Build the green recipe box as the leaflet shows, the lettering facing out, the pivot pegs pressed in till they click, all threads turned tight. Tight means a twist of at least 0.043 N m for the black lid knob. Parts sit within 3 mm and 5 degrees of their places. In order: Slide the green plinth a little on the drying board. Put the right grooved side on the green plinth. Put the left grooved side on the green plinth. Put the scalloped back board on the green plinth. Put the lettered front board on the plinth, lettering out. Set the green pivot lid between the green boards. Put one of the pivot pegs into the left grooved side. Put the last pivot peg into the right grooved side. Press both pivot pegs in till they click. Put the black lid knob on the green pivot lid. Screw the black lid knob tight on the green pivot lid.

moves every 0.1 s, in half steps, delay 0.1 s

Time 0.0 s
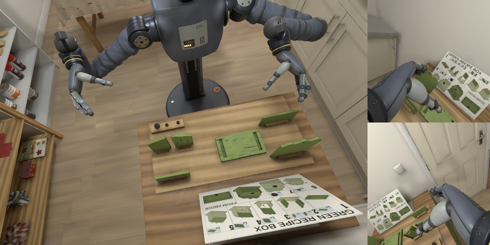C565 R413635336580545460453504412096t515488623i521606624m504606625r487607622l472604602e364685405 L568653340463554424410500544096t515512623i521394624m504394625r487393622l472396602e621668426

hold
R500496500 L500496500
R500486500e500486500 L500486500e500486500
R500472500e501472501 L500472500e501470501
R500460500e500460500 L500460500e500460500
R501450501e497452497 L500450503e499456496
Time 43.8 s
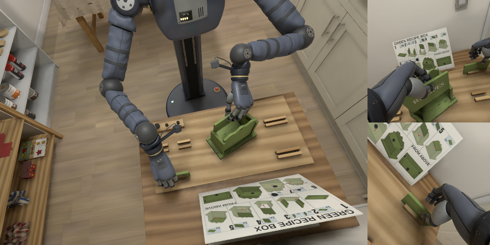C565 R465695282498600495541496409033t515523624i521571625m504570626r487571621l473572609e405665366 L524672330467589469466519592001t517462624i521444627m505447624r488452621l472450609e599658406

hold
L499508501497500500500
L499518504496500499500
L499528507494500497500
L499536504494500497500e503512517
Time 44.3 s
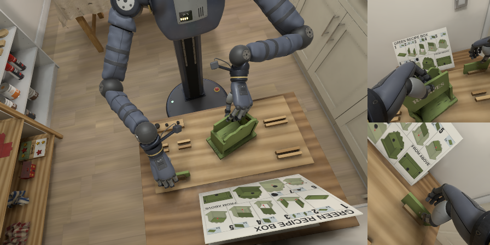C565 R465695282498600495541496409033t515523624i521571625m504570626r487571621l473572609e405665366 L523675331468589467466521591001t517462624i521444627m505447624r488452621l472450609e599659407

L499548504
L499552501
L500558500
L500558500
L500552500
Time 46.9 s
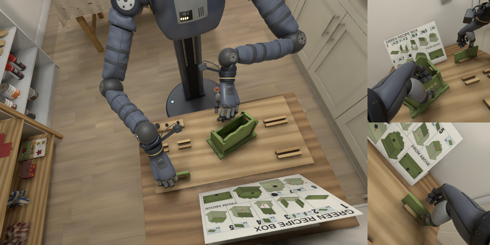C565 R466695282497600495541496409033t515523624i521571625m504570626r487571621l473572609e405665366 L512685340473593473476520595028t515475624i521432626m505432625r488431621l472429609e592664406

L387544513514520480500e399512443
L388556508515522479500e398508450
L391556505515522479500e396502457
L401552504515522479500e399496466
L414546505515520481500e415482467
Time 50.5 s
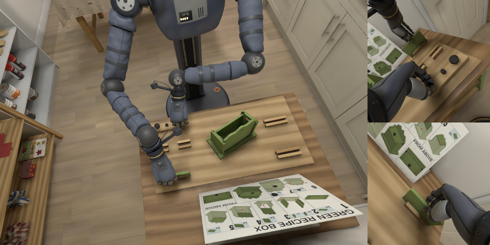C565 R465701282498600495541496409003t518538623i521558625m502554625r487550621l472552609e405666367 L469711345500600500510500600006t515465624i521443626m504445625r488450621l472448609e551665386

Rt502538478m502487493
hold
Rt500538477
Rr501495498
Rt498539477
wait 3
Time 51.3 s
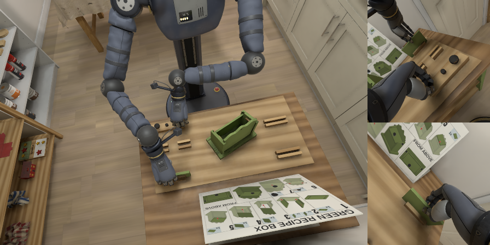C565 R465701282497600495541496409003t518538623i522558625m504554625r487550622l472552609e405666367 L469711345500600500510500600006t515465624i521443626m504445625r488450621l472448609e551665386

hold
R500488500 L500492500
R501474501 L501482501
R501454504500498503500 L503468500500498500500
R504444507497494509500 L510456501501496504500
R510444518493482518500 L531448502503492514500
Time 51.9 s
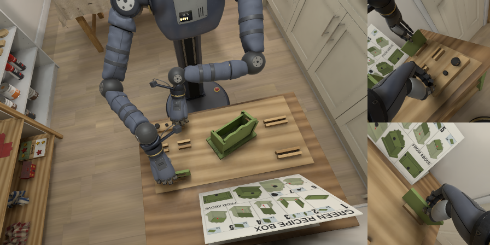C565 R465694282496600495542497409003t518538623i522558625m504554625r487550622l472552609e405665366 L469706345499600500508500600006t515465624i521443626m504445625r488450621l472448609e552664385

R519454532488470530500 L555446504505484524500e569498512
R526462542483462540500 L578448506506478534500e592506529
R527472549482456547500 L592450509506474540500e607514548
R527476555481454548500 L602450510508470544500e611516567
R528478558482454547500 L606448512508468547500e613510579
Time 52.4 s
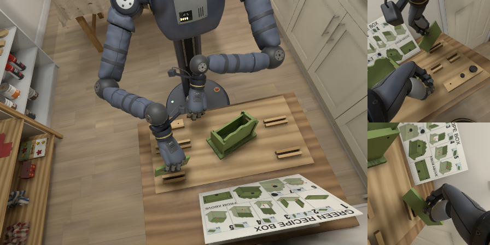C565 R470684292468591475569504428003t518538623i522558625m504554625r487550622l472552609e403660363 L487692346471596502491496599006t515465624i521443626m504445625r488450621l472448609e571665391

R528482561482454547500 L608452513508468547500e610504591
R529486559481454548500 L609456512508468547500e603496601
R530488560481454548500 L609458512508470547500e596486608
R529490562482454547500 L606462512508470547500e589476612
R530492563482454547500 L605470510508468547500
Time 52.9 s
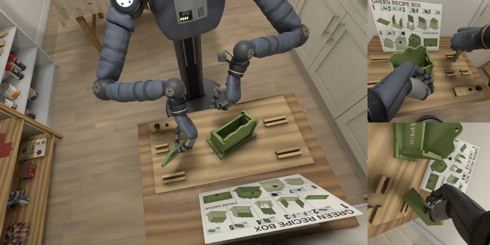C565 R477678307450564441586530460003t518538623i522558625m504554625r487550622l472552609e404656360 L515678349433574493467479592006t515465624i521443626m504445625r488450621l472448609e600665416

R530494560479456547500 L605476507508468547500
R530496560479456547500 L602486505508470547500
R533498560482454547500 L598496500506468548500
R536500560482452550500 L592508495506468548500
R537500559479452553500 L585520491508468547500
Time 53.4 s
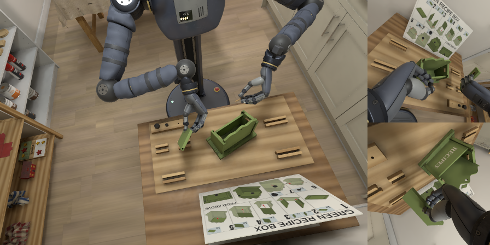C565 R486676322461529412577563487003t518538623i522558625m504554625r487550622l472552609e409654356 L542673350412540473456455578006t515465624i521443626m504445625r488450621l472448609e616654447

R537502553479452550500 L578536481508468547500
R537502548481454548500e541482478 L568552474508470547500
R540502542481454548500e545478477 L549558470506474540500e489520506
R546504536481454548500e546478478 L529556467505478532500e484532493
R548504531482454547500e548476480 L508540472503486520500
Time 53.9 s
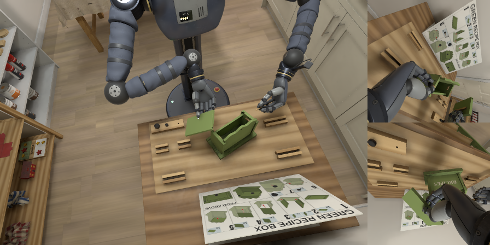C565 R498675335498500400542591499003t518538623i522558625m504554625r487550622l472552609e420650351 L559683343413506451460433563006t515465624i521443626m504445625r488450621l472448609e618651457

R550504523482456547500 L494522480502492510500
R552504515482456547500 L491508489
R558504506481454545500
R557506497482458541500
R552510490486466537500
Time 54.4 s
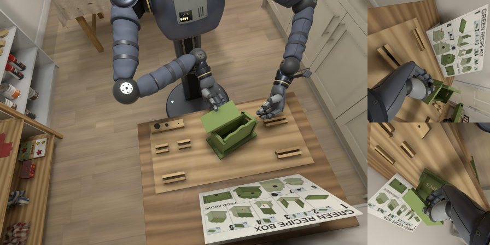C565 R514676340542491410501600490003t518538623i522558625m504554625r487550622l472552609e433642345 L559687339416500446462430560006t515465624i521443626m504445625r488450621l472448609e614658455

R538514487490478524500
R523518488496488513500
R507514493
hold
R500500500
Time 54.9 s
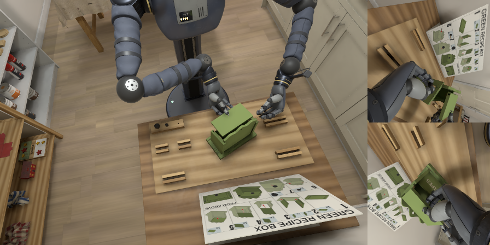C565 R522680338556494417487598484003t518538623i522558625m504554625r487550622l472552609e439637344 L559687339416500446462430560006t515465624i521443626m504445625r488450621l472448609e614658455

hold
R500500500
hold
hold
R501508499499498501500
R506516497500498503500
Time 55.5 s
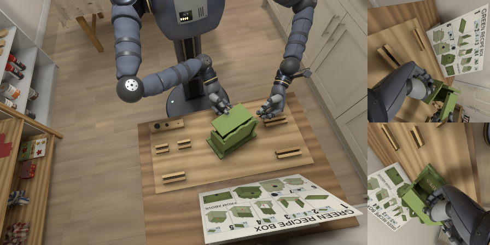C565 R522680337556494417487598484003t518538623i522558625m504554625r487550622l472552609e439637344 L559687339416500446462430560006t515465624i521443626m504445625r488450621l472448609e614658455

R504518499
R500516500
R497512500
R496506499
R494506497499500501500
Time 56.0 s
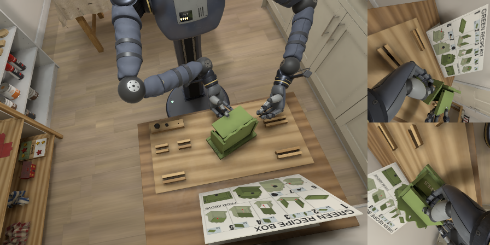C565 R523685337556495418486598484003t518538623i522558625m504554625r487550622l472552609e439639344 L559687339416500446462430560006t515465624i521443626m504445625r488450621l472448609e614658455

R497508497497500500500
R500510500496500499500
R501512501494500500500
R501516501492500500500
R503518500489500500500
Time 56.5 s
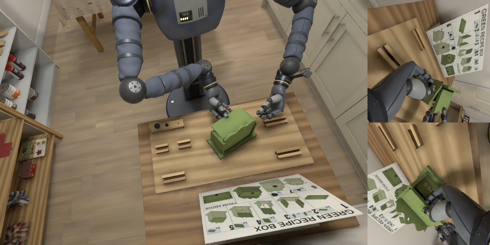C565 R522687337556492418485597480003t518538623i522558625m504554625r487550622l472552609e439641345 L559687339416500446462430560006t515465624i521443626m504445625r488450621l472448609e614658455

R501518499489500497500
R500518500490500496500e500526511
R500516500490500496500e494532514
R500512500493500496500e494526511
R500506500496500499500e497514506
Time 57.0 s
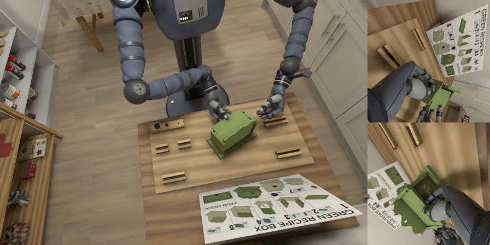C565 R523692337556482419488595471003t518538623i522558625m504554625r487550622l472552609e441647348 L559687339416500446462430560006t515465624i521443626m504445625r488450621l472448609e614658455

hold
R500500500500500500500
hold
Rt502530485i498481492m501490495r501496498
R499500501501500499500t500511497i499493498m500496499r500499499
Rt500499500i501501500m500501500r500501500l500501500
Rt500498500i501502500m500502500r500502500l500503500
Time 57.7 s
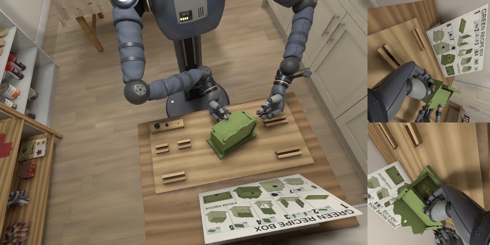C565 R523692337556481419489595470004t518538624i520558625m504554625r487550622l472552609e440649348 L559687339416500446462430560006t515465624i521443626m504445625r488450621l472448609e614658455

R497502503499500501500t499498499i501503499m500503499r500503500l500504500
R492504511t499497500i500504500m500504500r500504500l500505500
R488504521t498495500i500505500m500507500r500509500l500511500
R485496521t497496500i500502500r500509500l500509500
R489486517t498498501r500507500
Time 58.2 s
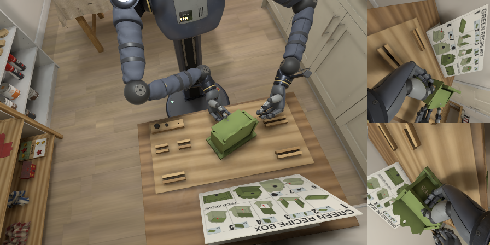C565 R521693339556481419488594469014t518533624i521564625m504560625r487556622l472560609e440650349 L559687339416500446462430560006t515465624i521443626m504445625r488450621l472448609e614658455

R496484504i500499500
R504488493
R508494489t499500500
R507498490
R504500493
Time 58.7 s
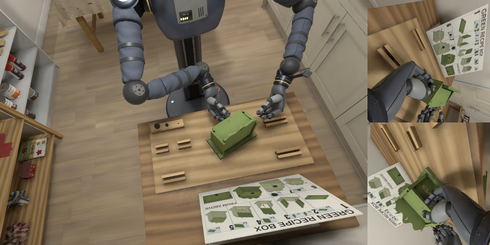C565 R521690340556481419488595470018t516531625i522564625m504563625r487563622l472565609e439649348 L559687339416500446462430560006t515465624i521443626m504445625r488450621l472448609e614658455

R500502497i499500500
R496506507
R489510517
R488510521
R488508521
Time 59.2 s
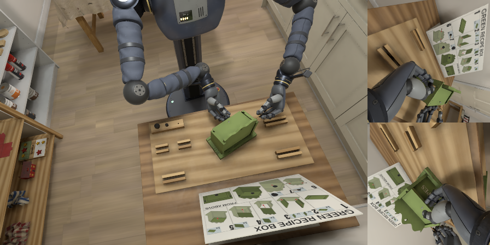C565 R520691341556481419488594469018t515530624i521563625m504563625r487563622l472565609e439650349 L559687339416500446462430560006t515465624i521443626m504445625r488450621l472448609e614658455

R490504513
R496502504
hold
hold
R494500500507504496500t500496500i500504500m500504500r500505500l500505500
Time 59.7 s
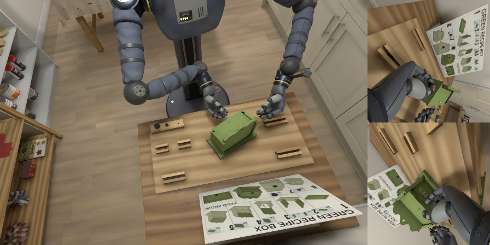C565 R518692344556481419488595469018t515530624i521563625m504563625r487563622l472565609e439651350 L559687339416500446462430560006t515465624i521443626m504445625r488450621l472448609e614658455

R486500500515508490500t500495500i500505500m500505500
R473502502528516486500
R465502502538522481500
R460502503542528480500
R459502502542530480500
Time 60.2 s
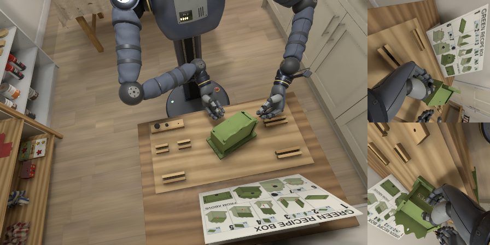C565 R513693343545492411496599490028t515526624i521568625m504568625r487568622l472570609e432653350 L559687339416500446462430560006t515465624i521443626m504445625r488450621l472448609e614658455

R462502502541530481500
R463500500538532484500
R462502499537536485500
R462502496535538484500
R463502498535540484500
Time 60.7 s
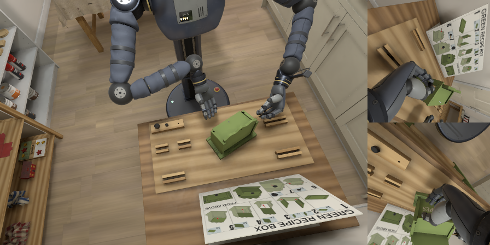C565 R501695343517523404515596525028t515525624i521568625m504568625r487568622l472570609e421655353 L559687339416500446462430560006t515465624i521443626m504445625r488450621l472448609e614658455

R462500499534544483500
R462502499531546483500e470504510
R462502496530546484500
R463502495527546484500
R465502493524548481500
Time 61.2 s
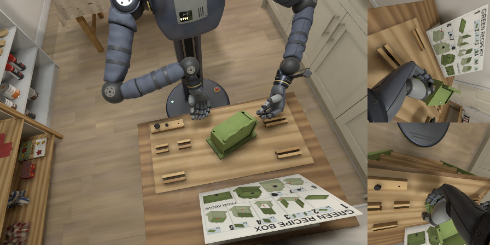C565 R489696343486551415544580541028t515525624i521568625m504568625r487568622l472570609e413657356 L559687339416500446462430560006t515465624i521443626m504445625r488450621l472448609e614658455

R463504495522548480500
R465504496522548480500
R467502496520546480500
R469502495517546480500
R466502495515546479500
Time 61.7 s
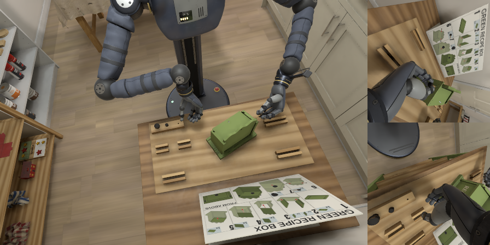C565 R479698343465572440574561530028t515525624i521568625m504568625r487568622l472570609e403659362 L559687339416500447462430560006t515465624i521443626m504445625r488450621l472448609e614658455

R463504495515548476500
R463504495514548474500
R465502496514548474500
R466502495514546472500
R465504493512546470500
